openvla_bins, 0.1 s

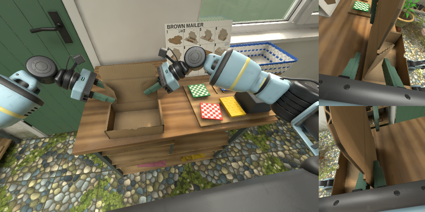R -48 -62 493, -82 46 35, -17 -77 62, 9. L -182 -45 484, 82 30 49, 9 77 -63, 48. Base. Head -10 51. Camera 473, 0 -64 -77

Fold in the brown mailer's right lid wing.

128 128 128 128 128 128 1 117 130 127 128 128 128 111 128 128 128 128 128
